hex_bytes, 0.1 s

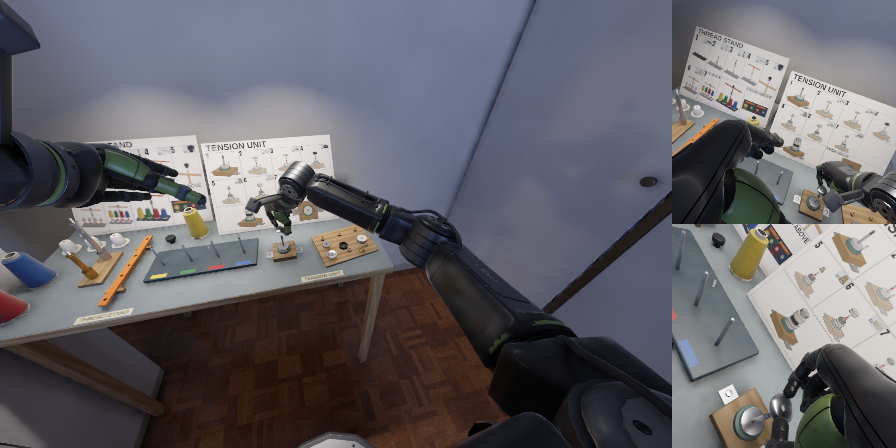R -162 430 496, 1 100 -1, -68 1 73, 11, tips 17 28 107, 18 64 108, 6 45 65, -10 42 57, -22 41 52. L -235 172 301, 52 66 54, 74 -4 -67, 96, tips 15 12 123, 21 -106 124, 4 -106 125, -13 -107 122, -28 -104 102. Camera 521, 0 63 77, 100 0 0

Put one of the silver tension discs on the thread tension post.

7FF7F2827800800800EBF800800800800800800800800800800800800800800800800800800800800800000800800800800800800800800800800800800800800800
